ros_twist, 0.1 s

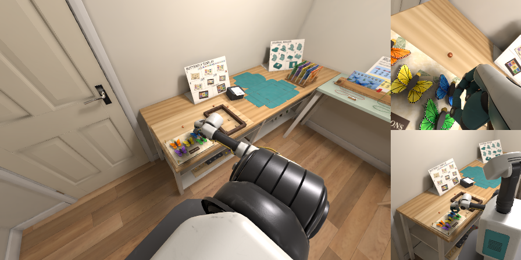R 421 -482 60, 2 -1 -100, 98 -22 2, 0, tips 16 42 106, 20 50 107, 6 45 63, -10 43 56, -22 42 51. Base. Head -46 49. Camera 47 -62 739, 46 -47 -75, -72 -70 0

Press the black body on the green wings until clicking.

twist: {linear: {x: -0.092, y: 0.017, z: -0.056}, angular: {x: -0.02, y: -0.07, z: -0.01}}
gripper: {position: 0.000}
thumb: {thumb_x: 0.000, thumb_y: 0.000, thumb_z: 0.000}
index: {index_x: 0.000, index_y: 0.000, index_z: 0.000}
middle: {middle_x: 0.000, middle_y: 0.000, middle_z: 0.000}
ring: {ring_x: 0.000, ring_y: 0.000, ring_z: 0.000}
little: {little_x: 0.000, little_y: 0.000, little_z: 0.000}
cmd_vel: {linear: {x: 0.000, y: 0.000}, angular: {z: 0.00}}
head: {pan: 0.00, tilt: 0.00}
